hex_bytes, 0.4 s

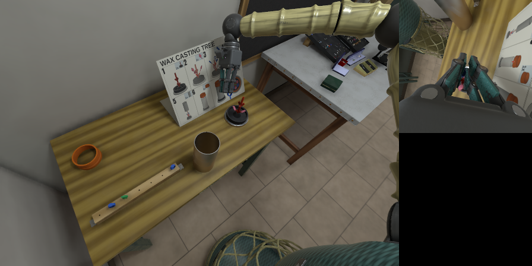R 143 534 554, -4 75 -66, -49 57 67, 9. Base. Camera 707, 5 85 53, 100 -6 0

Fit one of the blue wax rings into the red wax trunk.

60685F8148887FE83CF1C800800800
